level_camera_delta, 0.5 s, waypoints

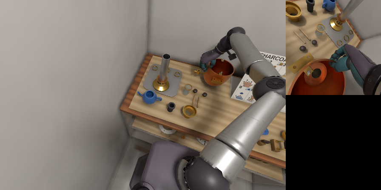R 403 634 567, 30 95 -2, -95 30 8, 0, tips 17 40 123, 22 54 125, 5 53 125, -12 47 121, -28 51 110. Base. Camera 765, 0 86 51, 100 0 0

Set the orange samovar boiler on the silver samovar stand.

R419348494501563497500t501531483i498478489m500488493r500498499l500500500 B500500500
